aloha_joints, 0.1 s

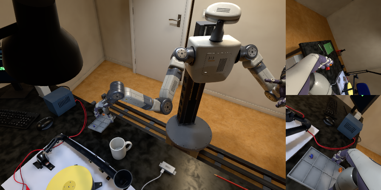R joints 47 23 53 90 125 103 -140, 356 -709 147, 12 1 -99, -55 -83 -8, 85, tips 15 -6 125, 24 94 126, 6 95 125, -10 42 56, -22 41 51. L joints 32 36 -8 134 -115 64 -67, 487 91 368, 12 -99 4, -93 -10 36, 96, tips 15 12 123, 21 -106 124, 4 -106 125, -13 -107 122, -28 -104 102. Torso joints 595. Camera 997 -547 810, -78 7 -63, 10 100 -1
[0.565, 0.633, -0.145, 2.331, -2.006, 1.126, -1.166, 1.00, 0.015, 0.012, 0.123, 0.021, -0.106, 0.124, 0.004, -0.106, 0.125, -0.013, -0.107, 0.122, -0.028, -0.104, 0.102, 0.822, 0.394, 0.928, 1.563, 2.182, 1.791, -2.441, 0.89, 0.015, -0.006, 0.125, 0.024, 0.094, 0.126, 0.006, 0.095, 0.125, -0.010, 0.042, 0.056, -0.022, 0.041, 0.051, 0.595]

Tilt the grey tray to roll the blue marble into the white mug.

[0.566, 0.633, -0.145, 2.331, -2.005, 1.126, -1.166, 1.00, 0.015, 0.012, 0.123, 0.021, -0.106, 0.124, 0.004, -0.106, 0.125, -0.013, -0.107, 0.122, -0.028, -0.104, 0.102, 0.969, 0.362, 0.948, 1.535, 2.048, 1.818, -2.342, 0.74, 0.015, 0.015, 0.128, 0.023, 0.085, 0.127, 0.006, 0.085, 0.125, -0.011, 0.042, 0.056, -0.021, 0.041, 0.051, 0.594]
